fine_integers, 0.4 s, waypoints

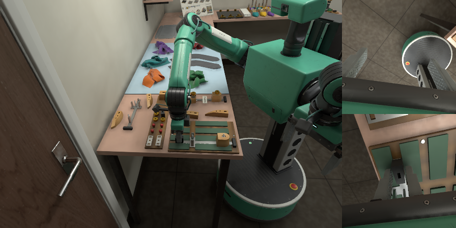R 606 28 866, 0 0 -100, -48 -88 1, 24. L 398 399 1058, 0 0 -100, 0 -100 0, 110. Base. Camera 828 599 1492, -25 -74 -63, -93 37 -7
60631,2824,86562,30373,-7833,-54,2410,39837,39926,105819,-31410,-14,40,11000,0,0,0

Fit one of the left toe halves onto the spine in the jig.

60693,1372,89661,30374,-7825,-80,4910,39850,39938,105803,-31402,-15,24,11000,53,-16,-1
